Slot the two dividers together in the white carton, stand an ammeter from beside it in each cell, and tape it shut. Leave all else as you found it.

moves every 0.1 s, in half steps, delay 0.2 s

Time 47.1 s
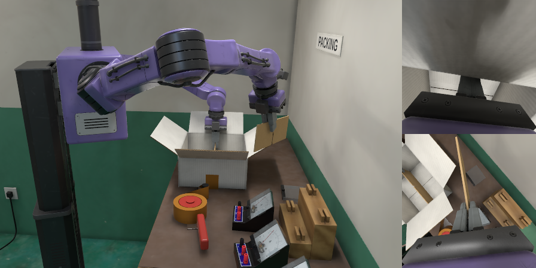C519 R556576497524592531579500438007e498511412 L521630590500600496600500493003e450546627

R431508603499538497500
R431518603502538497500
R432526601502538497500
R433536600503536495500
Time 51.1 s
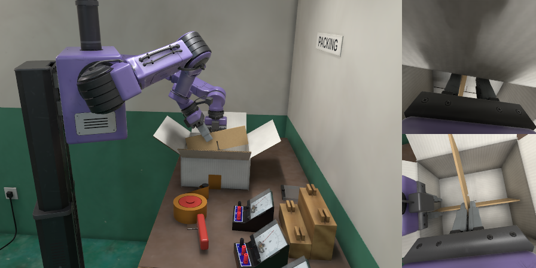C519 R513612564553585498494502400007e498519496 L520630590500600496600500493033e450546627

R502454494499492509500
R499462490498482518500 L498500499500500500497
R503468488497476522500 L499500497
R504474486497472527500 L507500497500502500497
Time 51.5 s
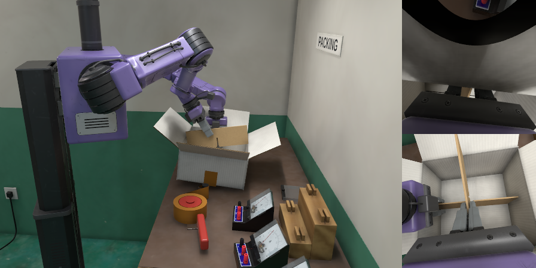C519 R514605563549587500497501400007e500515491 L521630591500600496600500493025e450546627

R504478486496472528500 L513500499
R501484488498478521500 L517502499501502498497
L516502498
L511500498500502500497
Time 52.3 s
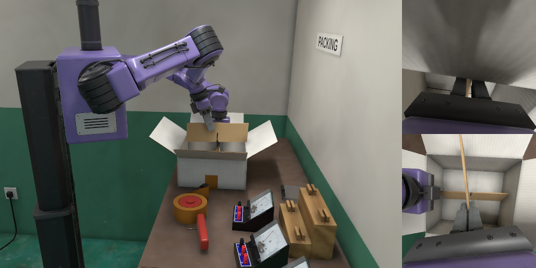C519 R514600561532595506517501401007e506515481 L524630590500600496600500491013e453546625

hold
L500500500500500500497
hold
R500500500497498501500
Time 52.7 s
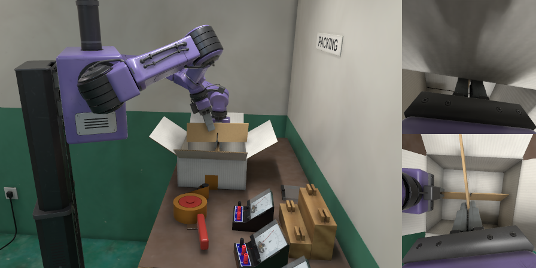C519 R515600561532595506517501401007e506515481 L524630590500600496600500491008e453546625

R494496498496494499500 L500496500
R486494496495488497500 L497492501
R479490496494484494500 L494490501
R479494496494482494500 L493490500500500500497
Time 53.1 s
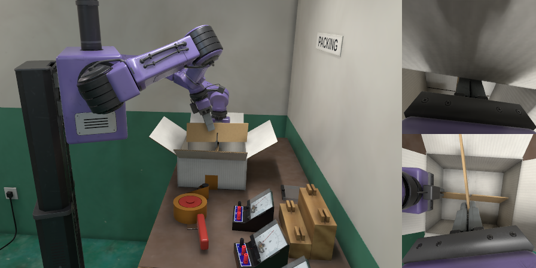C519 R514600561532595505519499402007e505514481 L524630590500600497600500492007e452545625

R485508497 L491492499
R494528498497498498500 L490496501
R500540500498506499500 L488500499
R501542503500510500500 L488500499
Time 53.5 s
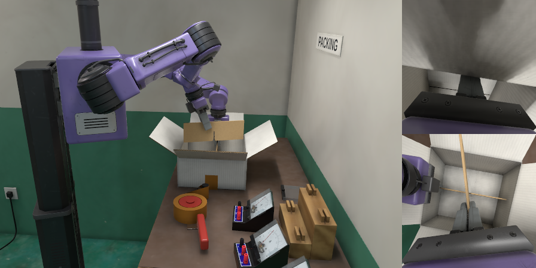C519 R511600560535594506527496404007e505513482 L522628590500600497600500492003e451544626

R499534504500520500500 L491500499500502500507
R500526507500532500500 L496500499
R498522511500540500500 L498502499
R501518510501540498500 L500506500
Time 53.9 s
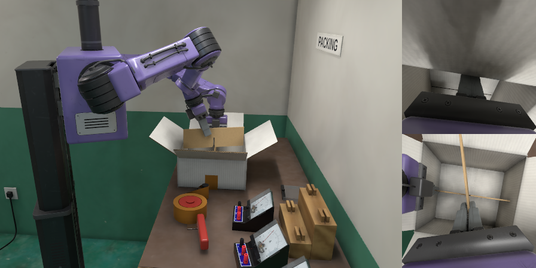C519 R511607560535594502519495402007e504517486 L521628590500600497600500491003e450544627

R498512506501528498500
hold
hold
R500500500
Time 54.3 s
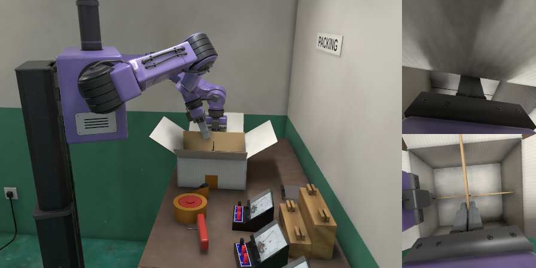C519 R511610562535593495497495400007e502520491 L521629590500600497600500491003e450545627

hold
R502502501
R500510500
R500520500
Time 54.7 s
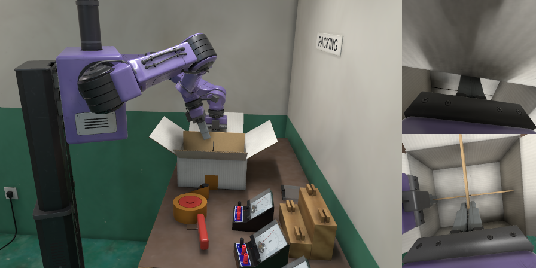C519 R511610562535593495497495400007e502520491 L521629590500600497600500491003e450545627

R500526500
R503530499
R503536499
R500544500
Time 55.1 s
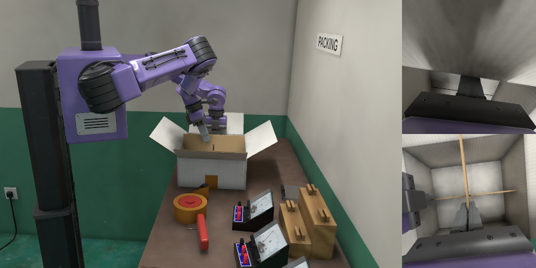C519 R511614562535593495497495400007e502523492 L521629590500600497600500491003e450545627

R500552500e497530515
R500560500e495534518
R498560499
R498560499 L500500500500500500531
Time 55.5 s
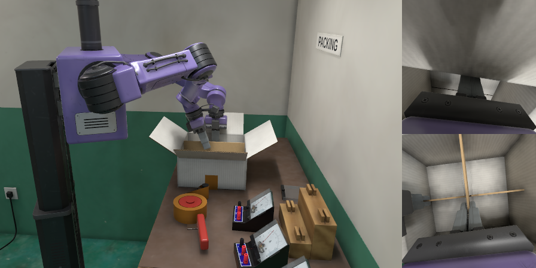C519 R511623562535593494497495400007e502528494 L521629590500600497600500491003e450544627

R500550500
R502538501500500500527
R500520500
hold
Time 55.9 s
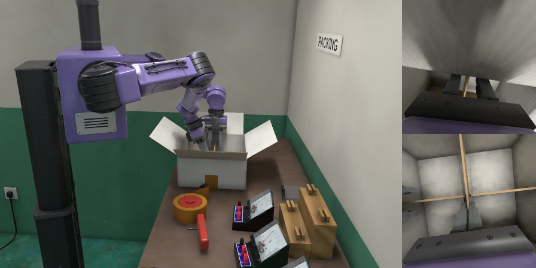C519 R511632562535593494497495400007e501534496 L521629590500600497600500491034e450544627

hold
hold
R500500500
hold
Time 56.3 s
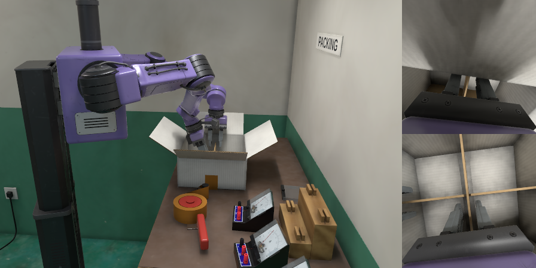C519 R511634562535593494497495400034e501535496 L521629590500600497600500491034e450544627

hold
Re506508492
Re515528481
Re519544474 Le500498500
R500500500e519556472
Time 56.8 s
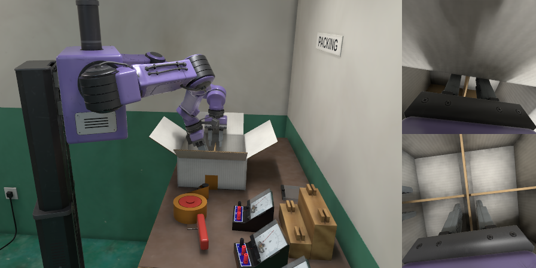C519 R511634562535593494497495400034e502537495 L521629590500600497600500491034e450545627

Re515560474
hold
hold
hold
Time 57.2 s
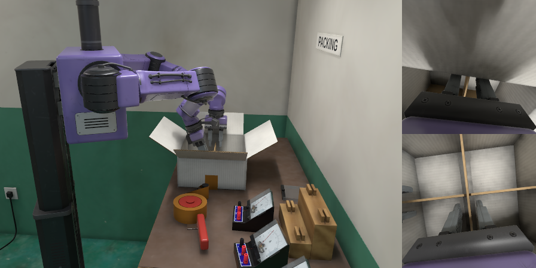C519 R511633562535594494497495400034e505546491 L521629590500600497600500491034e450544627

hold
L500456500
R498492499 L500416500
R494456498 L499390502499504497500
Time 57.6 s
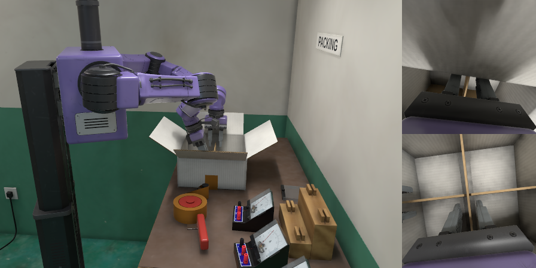C519 R511634562535593494497495400034e505547490 L520629590500600497600500491034e450544627

R489414495502500501540 L495398504501510496500
R494394477501500503540 L492422512502520489500
R501398452501500503540 L492446516504530486500
R515414423499502504520 L491462521505536482500
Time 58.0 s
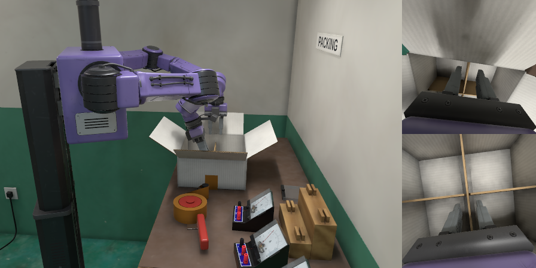C519 R510624562535594495497496400051e507539488 L520611591502600497599498487034e446535630

R524424403499502504500 L491466521505538482500
R530430390499502504500 L491468521508538481500
R529430387501502506500 L491470521509538482500
R529430387501502506500 L491470521511538481500
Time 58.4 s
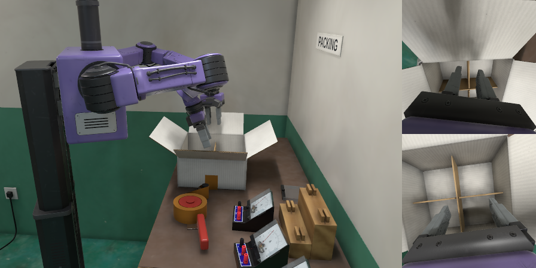C519 R513609548533594495496496400087e513528471 L519603594512599498593488466034e438532634

R529432387501502506500 L490472522511538481500
R529438385498502506500 L490472522512536482500
R528446382498502506500 L490474522512536482500
R530460376498504506500 L491472521514536483500
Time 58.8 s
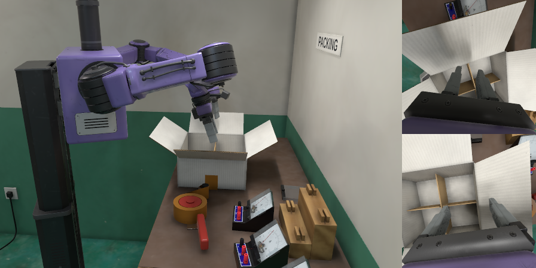C519 R518596528530595497496498400087e514521447 L517598598524597500580480444034e429531638

R531474371500504507500 L490474522516536484500
R530488369500504507500e454514364 L490472522517536482500
R528496367500502507500e443522369 L490474522517536482500
R528500367500502507500e433530374 L491472521518536483500
